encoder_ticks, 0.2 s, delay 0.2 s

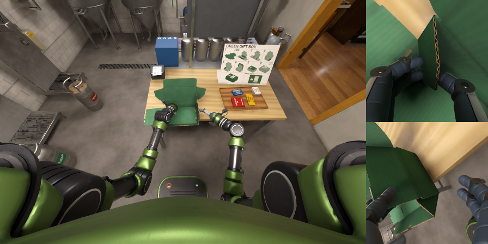R joints 12 -13 118 71 -59 96, 531 -160 99, 62 33 -71, -38 -67 -64, 98, tips 0 -58 145, 12 57 147, -12 56 147. L joints -15 4 96 16 -37 129, 643 87 24, 57 12 -81, 58 -76 29, 0, tips 0 3 144, 12 -13 145, -12 -11 143. Torso joints 593. Base. Camera 97 -1 782, 50 0 -87, -1 -100 0
2181,1898,3391,2859,1376,3137,98,0,-58,145,12,57,147,-12,56,147,1874,2095,3135,2229,1630,3511,0,0,3,144,12,-13,145,-12,-11,143,593,0,0,2048

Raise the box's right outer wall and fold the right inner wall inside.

1961,1823,3466,2481,1695,3582,99,0,-59,145,12,57,147,-12,57,147,1875,2093,3124,2237,1639,3502,0,0,-17,131,12,-4,141,-12,1,140,593,0,0,2048
